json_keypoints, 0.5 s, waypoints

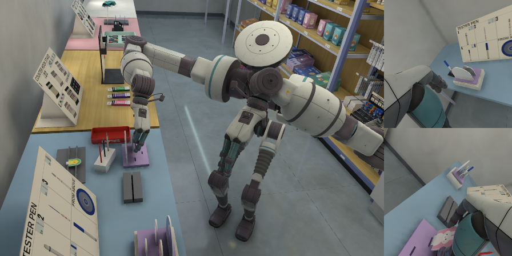R 642 -323 94, 22 -20 -96, 72 69 2, 28, tips 22 25 153, 22 92 155, 9 56 78. L 725 134 289, 0 0 -100, -100 0 0, 119, tips 22 14 152, 30 -130 154, 6 -130 154. Base. Camera 1471 360 887, -75 -38 -55, -50 86 8
{"right": {"points": [615.9, -298.9, 209.1, 624.4, -339.8, 94.1, 659.2, -306.4, 94.9], "thumb": [21.6, 25.1, 153.0], "index": [21.7, 91.8, 154.7], "middle": [8.5, 55.6, 78.2]}, "left": {"points": [724.9, 133.9, 409.4, 655.3, 133.9, 289.5, 794.3, 134.0, 289.4], "thumb": [21.5, 13.6, 151.9], "index": [29.9, -129.6, 153.6], "middle": [5.8, -130.1, 154.5]}, "base": [0.0, 0.0, 0.000]}

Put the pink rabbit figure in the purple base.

{"right": {"points": [615.7, -299.8, 202.9, 630.3, -335.9, 88.2, 654.6, -312.5, 88.9], "thumb": [23.0, 40.5, 150.0], "index": [23.7, 76.7, 152.3], "middle": [8.5, 55.6, 78.1]}, "left": {"points": [724.5, 134.2, 409.7, 654.9, 134.1, 289.7, 793.9, 134.2, 289.7]}}
